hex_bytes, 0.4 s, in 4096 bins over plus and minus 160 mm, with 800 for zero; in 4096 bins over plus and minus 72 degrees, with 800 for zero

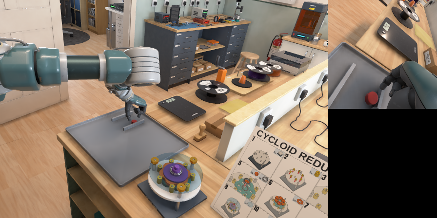R -65 614 944, 1 100 -1, 75 0 66, 22, tips 15 21 124, 15 72 126, 6 43 74, -10 40 66, -21 39 59. Base. Camera 659, 6 51 86, 99 -12 0

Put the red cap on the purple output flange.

81983290F7FA815811C63800800800800800800800800800800800800800800800800800800
